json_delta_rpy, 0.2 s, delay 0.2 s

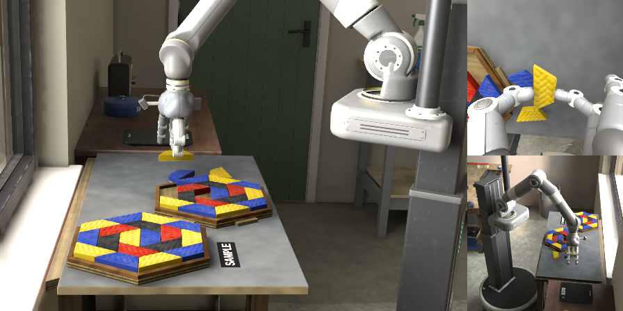R 598 102 914, 0 0 -100, 55 -83 0, 33, tips 0 -30 158, 30 114 166, 0 26 160, -30 114 166. Base. Camera -270 1809 1465, 36 -89 -28, -92 -39 5

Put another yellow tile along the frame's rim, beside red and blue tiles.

{"arm": {"position": {"x": -19.5, "y": 41.0, "z": -1.4}, "rotation": {"roll": 0.3, "pitch": 0.1, "yaw": 6.6}, "grip": 0.12}}
